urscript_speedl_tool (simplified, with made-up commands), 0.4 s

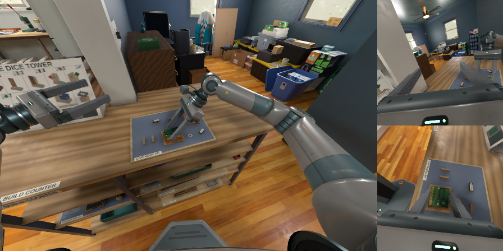R -74 421 376, -60 78 -19, -32 -1 95, 61. L -333 232 397, 56 7 82, 82 11 -57, 128. Camera 471, 0 72 70, 100 0 0

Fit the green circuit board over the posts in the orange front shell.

right: speedl(in_tool([-0.018, 0.001, 0.027, 0.00, 0.00, 0.00]), a=5)
right: rq_move(153)
left: speedl(in_tool([0.000, 0.000, 0.000, 0.00, 0.00, 0.00]), a=5)
left: rq_move(0)
